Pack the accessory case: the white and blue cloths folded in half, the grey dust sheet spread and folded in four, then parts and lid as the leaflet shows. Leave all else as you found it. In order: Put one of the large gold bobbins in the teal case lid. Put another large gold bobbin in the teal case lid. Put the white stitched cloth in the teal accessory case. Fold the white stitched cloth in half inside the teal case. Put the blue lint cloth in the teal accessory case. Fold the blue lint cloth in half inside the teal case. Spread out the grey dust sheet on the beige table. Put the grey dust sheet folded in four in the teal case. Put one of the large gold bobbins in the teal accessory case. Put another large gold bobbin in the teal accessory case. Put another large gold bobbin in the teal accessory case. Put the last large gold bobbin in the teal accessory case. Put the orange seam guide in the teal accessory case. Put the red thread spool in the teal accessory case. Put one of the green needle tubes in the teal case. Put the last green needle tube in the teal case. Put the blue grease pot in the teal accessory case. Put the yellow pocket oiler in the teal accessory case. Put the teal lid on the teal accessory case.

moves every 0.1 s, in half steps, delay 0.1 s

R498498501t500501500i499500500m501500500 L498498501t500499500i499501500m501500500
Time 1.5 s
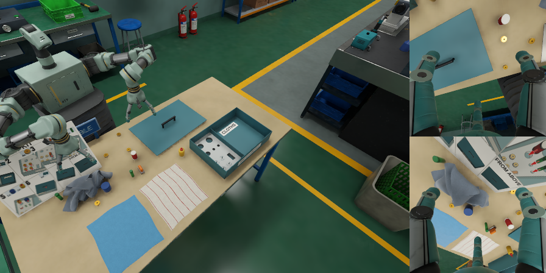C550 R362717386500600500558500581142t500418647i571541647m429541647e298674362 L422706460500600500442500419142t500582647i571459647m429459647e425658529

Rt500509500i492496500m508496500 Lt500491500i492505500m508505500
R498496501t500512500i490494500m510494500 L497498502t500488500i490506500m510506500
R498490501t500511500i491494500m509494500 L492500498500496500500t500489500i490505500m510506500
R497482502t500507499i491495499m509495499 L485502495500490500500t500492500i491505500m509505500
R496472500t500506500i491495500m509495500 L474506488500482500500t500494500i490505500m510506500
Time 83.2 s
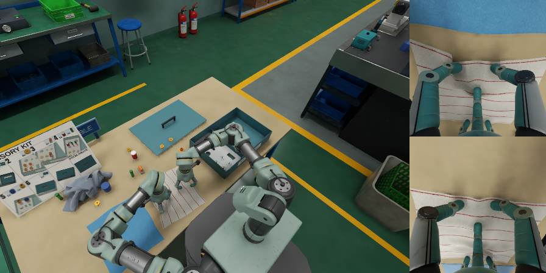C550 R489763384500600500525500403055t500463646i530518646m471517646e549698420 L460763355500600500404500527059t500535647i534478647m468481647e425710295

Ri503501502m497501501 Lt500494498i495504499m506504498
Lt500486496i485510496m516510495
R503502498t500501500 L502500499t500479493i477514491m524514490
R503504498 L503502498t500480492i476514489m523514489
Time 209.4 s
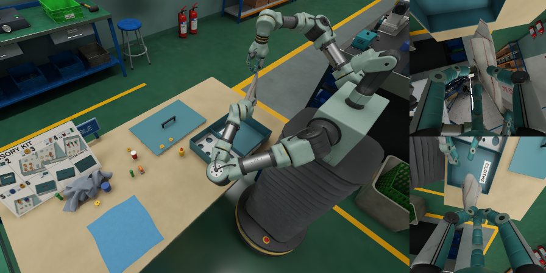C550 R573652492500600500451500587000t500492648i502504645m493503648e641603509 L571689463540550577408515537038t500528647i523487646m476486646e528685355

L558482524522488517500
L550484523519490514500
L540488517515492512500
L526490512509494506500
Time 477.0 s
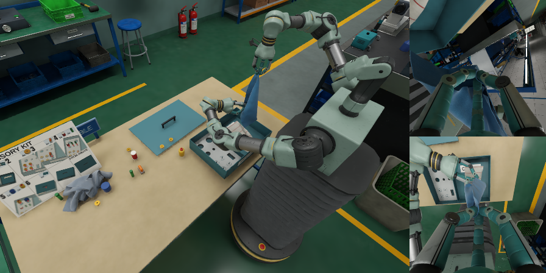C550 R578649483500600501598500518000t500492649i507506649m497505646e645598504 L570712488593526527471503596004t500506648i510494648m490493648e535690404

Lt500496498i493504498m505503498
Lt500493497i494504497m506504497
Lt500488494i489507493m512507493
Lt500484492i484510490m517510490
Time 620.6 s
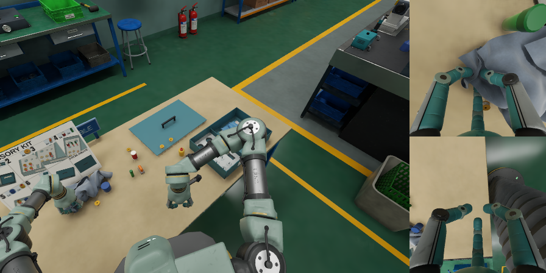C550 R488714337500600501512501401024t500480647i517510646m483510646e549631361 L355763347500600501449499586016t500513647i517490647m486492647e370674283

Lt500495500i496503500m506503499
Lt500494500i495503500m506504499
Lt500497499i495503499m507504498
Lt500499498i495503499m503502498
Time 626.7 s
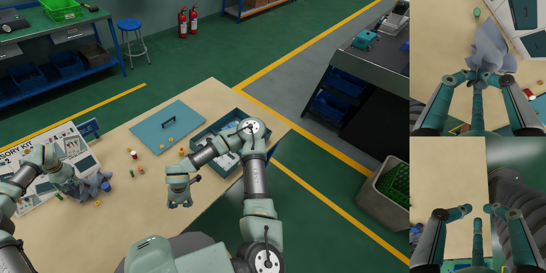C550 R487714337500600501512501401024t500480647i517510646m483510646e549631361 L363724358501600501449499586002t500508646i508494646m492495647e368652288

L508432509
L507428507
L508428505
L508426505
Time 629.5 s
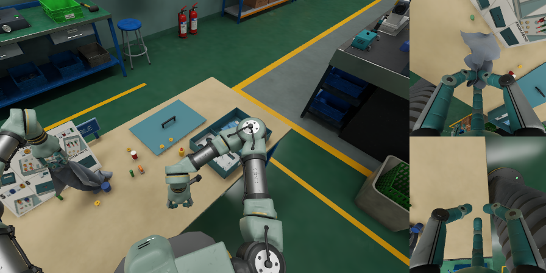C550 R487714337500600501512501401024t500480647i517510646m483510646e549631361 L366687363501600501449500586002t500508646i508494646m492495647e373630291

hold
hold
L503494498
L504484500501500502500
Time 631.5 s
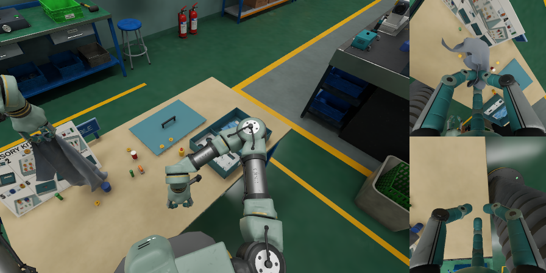C550 R488714337500600501512501401024t500480647i517510646m483510646e549631361 L368649368488597519450477584002t500508646i508494645m492495647e378610288

L509428504510500508500
L508428502510500508500
L509428499510500508500
L508426497510500508500
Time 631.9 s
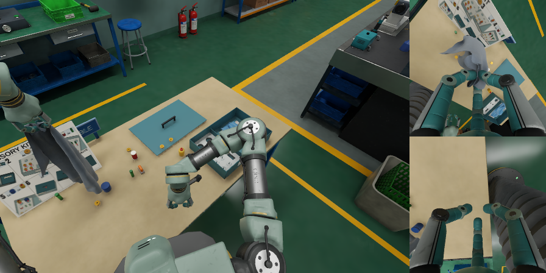C550 R488714337500600501512501401024t500480647i517510646m483510646e549631361 L369637369484596525451471582002t500508646i508494645m492495647e381604287

L507428493510500508500
L506426491512500507500
L508428490510500508500
L509428492510500508500
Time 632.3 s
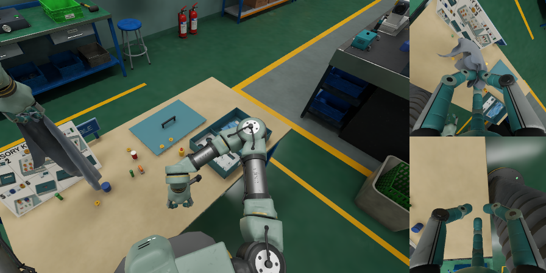C550 R488714337500600501512501401024t500480647i517510646m483510646e549631361 L369625369480593530452464580002t500508646i508494645m492495647e384598286

L509428492510500508500
L506430491509500506500
L506432491509500506500
L507442493509500506500
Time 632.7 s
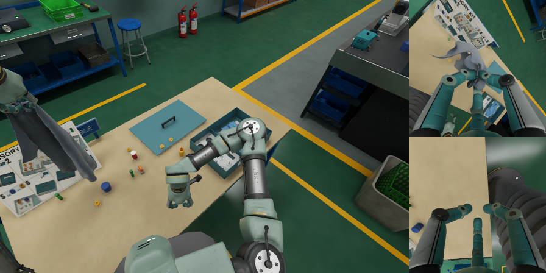C550 R488714337500600501512501401024t500480647i517510646m483510646e549631361 L370613368476590535454457578002t500508646i508494645m492495647e388593284

L506452494
L506470494505500504500
L504482495
L502492496
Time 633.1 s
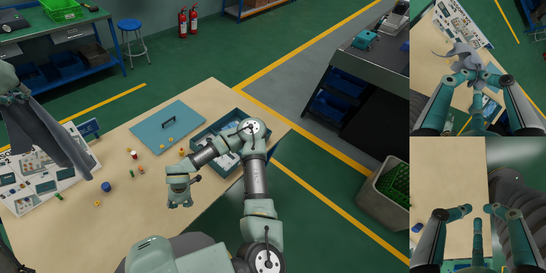C550 R488714337500600501512501401024t500480647i517510646m483510646e549631361 L371605368474588539455453576002t500508646i508494645m492495647e391589284

hold
hold
hold
hold
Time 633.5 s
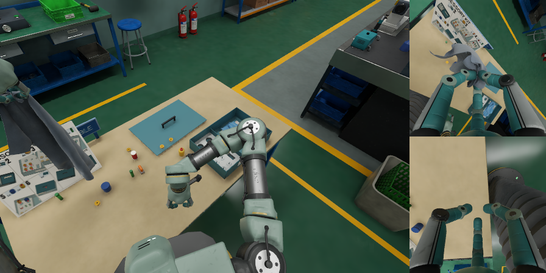C550 R488714337500600501512501401024t500480647i517510646m483510646e549631361 L371604368474588539455453576002t500508646i508494645m492495647e391589284

hold
hold
hold
hold
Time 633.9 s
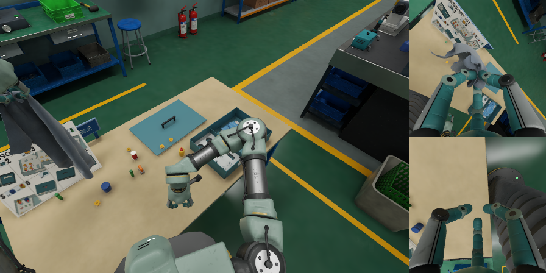C550 R488714337500600501512501401024t500480647i517510646m483510646e549631361 L371604368474588539455453576002t500508646i508494645m492495647e391589284

hold
hold
hold
hold
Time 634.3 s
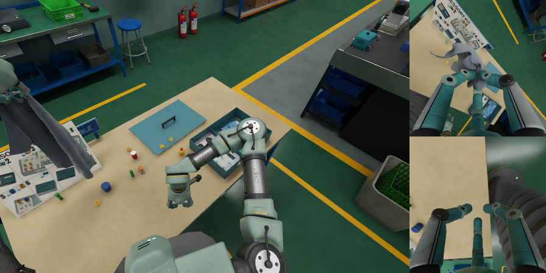C550 R488714337500600501512501401024t500480647i517510646m483510646e549631361 L371604368474588539455453576002t500508646i508494645m492495647e391589284

hold
hold
hold
hold
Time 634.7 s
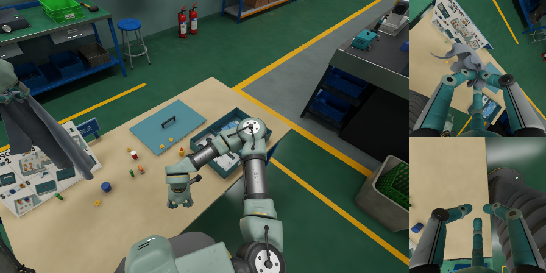C550 R488714337500600501512501401024t500480647i517510646m483510646e549631361 L371604368474588539455453576002t500508646i508494645m492495647e391589284

hold
hold
hold
hold
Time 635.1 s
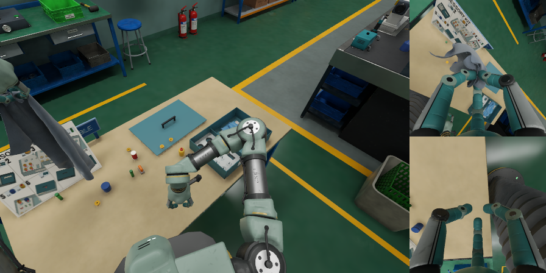C550 R488714337500600501512501401024t500480647i517510646m483510646e549631361 L371604368474588539455453576002t500508646i508494645m492495647e391589284

hold
hold
hold
hold
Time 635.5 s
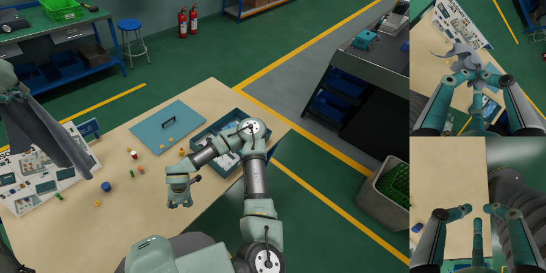C550 R488714337500600501512501401024t500480647i517510646m483510646e549631361 L371604368474588539455453576002t500508646i508494645m492495647e391589284

hold
hold
hold
hold
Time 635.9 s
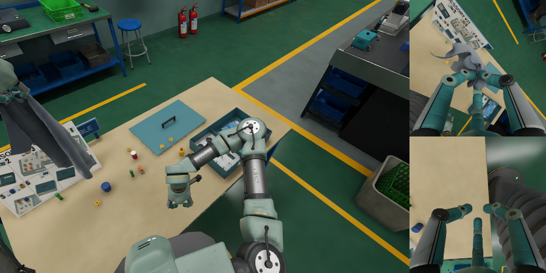C550 R488714337500600501512501401024t500480647i517510646m483510646e549631361 L371604368474588539455453576002t500508646i508494645m492495647e391589284

hold
hold
hold
hold
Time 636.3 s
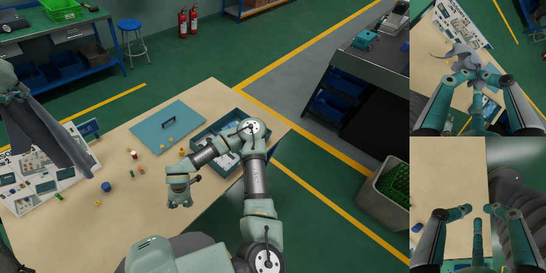C550 R488714337500600501512501401024t500480647i517510646m483510646e549631361 L371604368474588539455453576002t500508646i508494645m492495647e391589284

hold
hold
hold
hold
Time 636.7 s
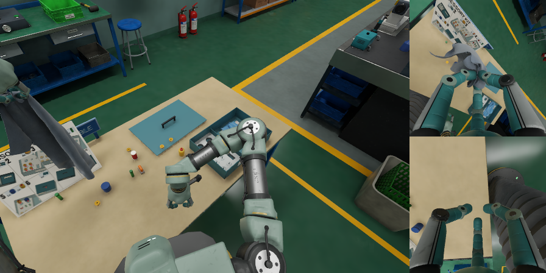C550 R488714337500600501512501401024t500480647i517510646m483510646e549631361 L371604368474588539455453576002t500508646i508494645m492495647e391589284

hold
hold
hold
hold
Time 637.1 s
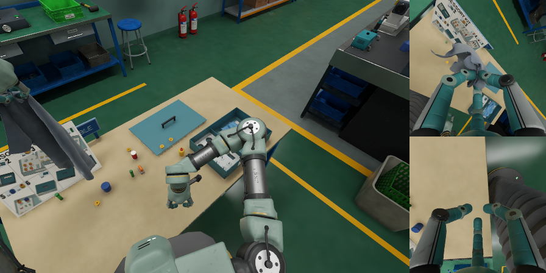C550 R488714337500600501512501401024t500480647i517510646m483510646e549631361 L371604368474588539455453576002t500508646i508494645m492495647e391589284

hold
hold
hold
hold
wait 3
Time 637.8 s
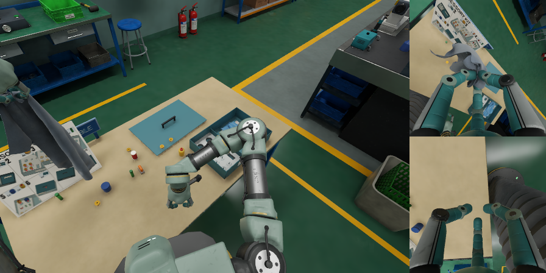C550 R488714337500600501512501401024t500480647i517510646m483510646e549631361 L371604368474588539455453576002t500508646i508494645m492495647e391589284

hold
hold
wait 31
Rt500492500i507504500m493504500
hold
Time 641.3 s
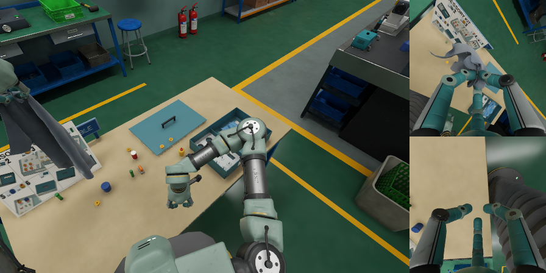C550 R488714337500600501512501401025t500479647i518510646m483510647e549631361 L371604368474588539455453576002t500508646i508494645m492495647e391589284

R502494499501498502500 L505498497502498499500
R503492501501494502500 L507498496501496497500
R507486503502490503500 L508498495502494496500
R508482505500484504500 L512498492503490493500
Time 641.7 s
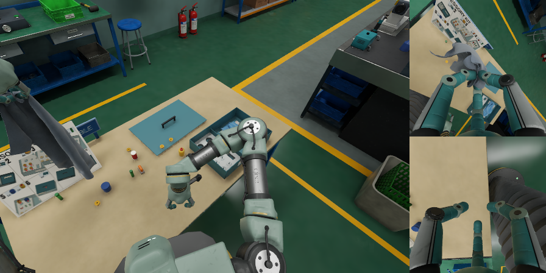C550 R488713337499600501514501401040t500472647i524514646m476514647e549631361 L371604368474588539454453575002t500508646i508494645m492495647e391589284

R512476507503480508500 L513498491505486492500
R511472510503474508500 L517498489504484491500
R515468512504472510500 L517500489505482490500
R515466512502470511500 L520500490505480490500
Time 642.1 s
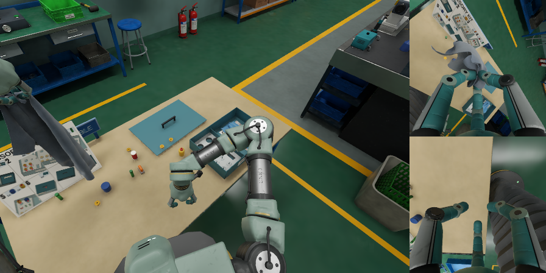C550 R489710338495600502525503403040t500472647i524514646m476514647e553628360 L373605367475589539446454570002t500508646i508494645m492495647e390589283

R515466512502470511500 L518500491505480490500
R513464513502470511500 L520500490505480490500e497510507
R513466513505468511500 L519500488507480488500
R513464513505468511500 L519500488506478487500
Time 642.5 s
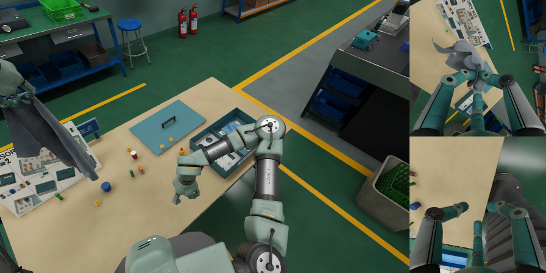C550 R491704341489599502542507409040t500472647i524514646m476514647e561625358 L376605366476589539436455562002t500508646i508494645m492495647e389589282

R513466513505468511500 L517500489506478487500
R512464511502470511500 L518498491504478488500i468520471
R513466513502470511500 L520500490505480490500
R513466513502470511500 L520500490504480488500
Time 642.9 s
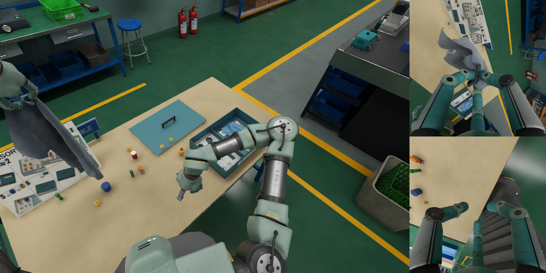C550 R493699343482598502557512419040t500472647i524514646m476514647e569623356 L378605364478590539425459552002t500508646i508494645m492495647e388590281

R513466513505468511500 L521500489506478487500
R512464511505468511500 L521500489506476487500
R509464511506470513500 L521502489505474485500
R508464512507472515500e539492482 L524502489505472485500
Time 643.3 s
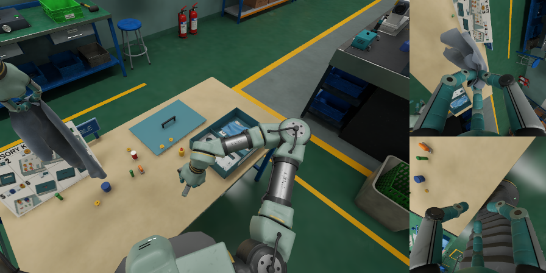C550 R495693346476597500570518431040t500472647i524514646m476514647e577622353 L382606363479590538416463540002t500508646i508494645m492495647e387590281

R505464511510472515500e534494483 L525502491504472483500
R504464510510472515500 L527502490505472485500
R501462509512474516500 L527502490504472483500
R501462509511474517500 L525502491506470484500
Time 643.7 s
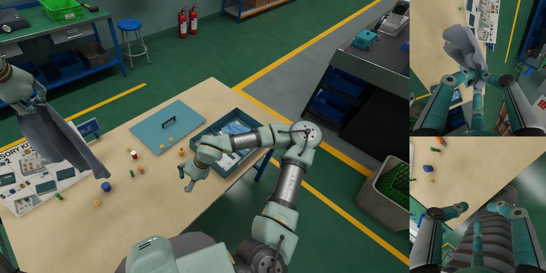C550 R495688348467595500578527444040t500472647i524514646m476514647e583621350 L386607362481591537408471525002t500508646i508494645m492495647e387590281

R500462507514474517500 L525502491505470482500
R501462509512474519500 L524504489505470482500
R500462507512474519500 L526504488504472483500
R499464510512474519500 L527502490504472483500
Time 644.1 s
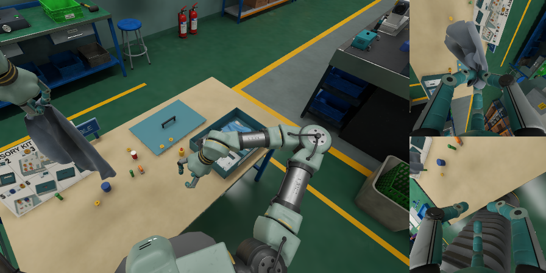C550 R495681350458591502582539459040t500472647i524514646m476514647e589621347 L390607361484592537402480508002t500508646i508495645m492495646e386591281

R498464508514474517500 L527502490505472485500
R499464510514474517500 L525502491504470483500
R501462509512474519500 L524504489504470483500
R499462510512474519500 L524502489504470483500
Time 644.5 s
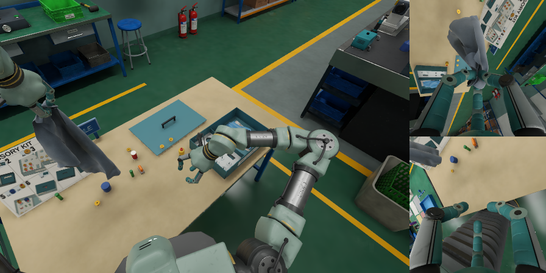C550 R495676352449586501583550475040t500472647i524514646m476514647e594623344 L394608359486592536401489491002t500508646i508495645m492495646e386592281

R498464508512474519500 L525502491505472485500
R498464508514474517500 L524502489505472485500
R498464508514476517500 L522502490505472485500
R498464508512476519500 L522502490505472485500
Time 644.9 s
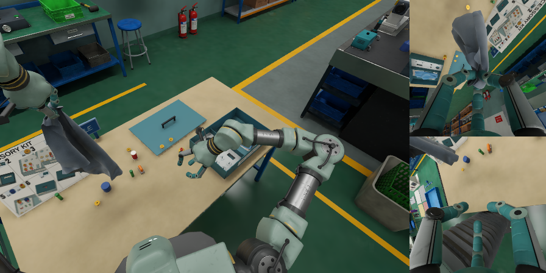C550 R494670354440580499580560491040t500472647i524514646m476514647e598626342 L398609358488593536403498474002t500508646i508495645m492496646e385593281

R495464508512478519500 L521502492503474486500
R492466505512480519500 L521502492501474487500
R490468504514484517500 L519500493501476487500
R488472503512486519500 L519500493500476488500
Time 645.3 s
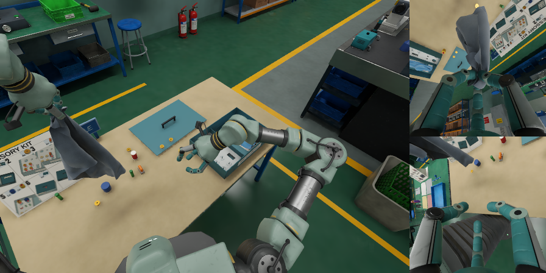C550 R493664355432574496573568506040t500472647i524514646m476514647e601628340 L402610357490593536409506459002t500508646i508495645m493496646e385594282

R487472501512488519500e506508498 L519500493500476488500
R484474501512490519500e503508501 L519500493500474488500
R483472499513490520500e504508500 L519500493501474487500
R481474500513492520500 L517500494501476487500
